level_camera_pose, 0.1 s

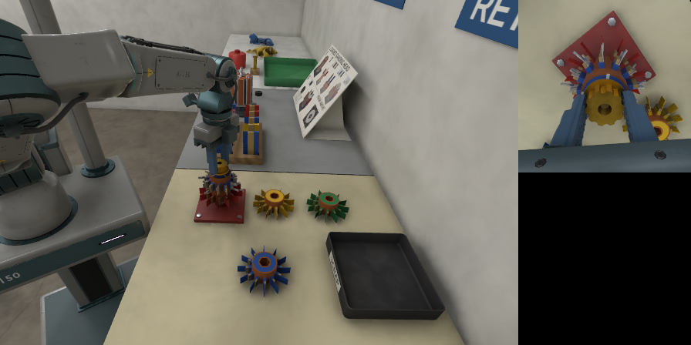R -82 406 566, 0 100 0, 53 0 85, 36. Base. Camera 551, 3 60 80, 100 -4 0
R480601392500600500553500585036 B500500500

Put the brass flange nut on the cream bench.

R480600391500600500553500585001
